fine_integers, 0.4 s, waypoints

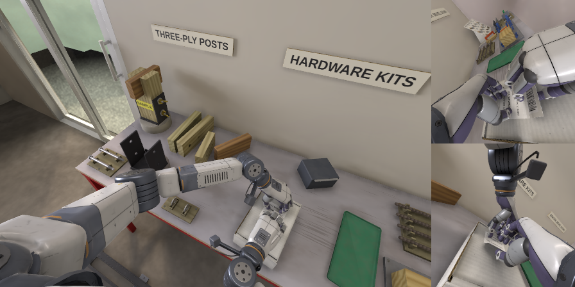R 437 -61 102, 60 -23 -77, 71 -27 64, 20, tips 15 29 124, 21 64 126, 4 64 125, -12 64 122, -28 67 110. L 503 -83 90, 0 -7 -100, -3 100 -7, 30, tips 15 -24 124, 21 -69 125, 4 -69 125, -13 -70 121, -27 -71 109. Base. Head 17 46. Camera 126 24 759, 67 21 -72, 30 -96 0
43736,-6097,10206,20740,14248,5190,2000,1541,2918,12409,2108,6437,12563,440,6399,12544,-1228,6437,12157,-2776,6700,10951,50294,-8270,8952,-524,31384,-1134,2993,1540,-2439,12408,2122,-6916,12550,387,-6948,12510,-1260,-7020,12118,-2750,-7147,10917,0,0,0,2996,7995

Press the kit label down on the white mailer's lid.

43136,-5881,10175,20750,14257,5185,1993,1517,2870,12477,2108,6429,12564,445,6345,12463,-1226,6437,12153,-2781,6676,10953,50290,-8195,8576,-516,31391,-1167,2964,1430,-2432,12465,2149,-6917,12549,390,-6954,12507,-1257,-7026,12114,-2741,-7141,10917,4,-3,3,2990,7989
